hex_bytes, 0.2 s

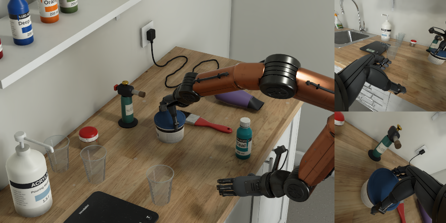R -16 1013 1521, -10 99 5, -40 -9 91, 81, tips 13 -19 99, 18 95 101, 3 95 103, -11 91 101. L 164 987 1171, -20 57 80, 97 -1 25, 72, tips 13 3 105, 18 -82 105, 3 -81 105, -11 -82 102. Camera 1085, -1 54 84, 100 2 0

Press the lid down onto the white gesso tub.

7F37F6842800800800000800800800800800800800800800800800800800800800800800800182800800800800800800800800800800800800
